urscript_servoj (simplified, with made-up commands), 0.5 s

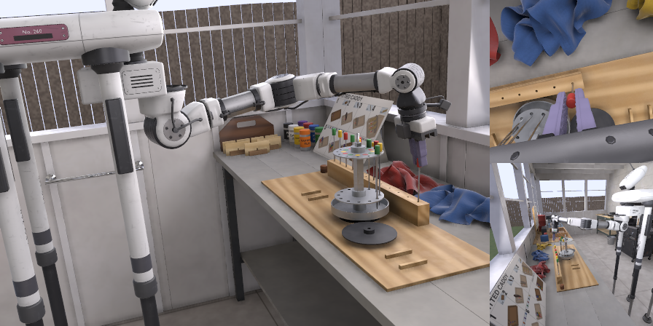R joints -13 99 89 69 91 88 -56, 863 -234 1026, 18 0 -98, 0 -100 0, 13. Torso joints 684. Base. Camera 111 -1238 1376, 25 93 -26, 96 -28 -8
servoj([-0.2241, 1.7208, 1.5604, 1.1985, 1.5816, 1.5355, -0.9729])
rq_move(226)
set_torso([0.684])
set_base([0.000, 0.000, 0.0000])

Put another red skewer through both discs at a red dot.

servoj([-0.1906, 1.8336, 1.4969, 1.1019, 1.5085, 1.6451, -0.9172])
rq_move(237)
set_base([0.000, 0.000, -0.0001])
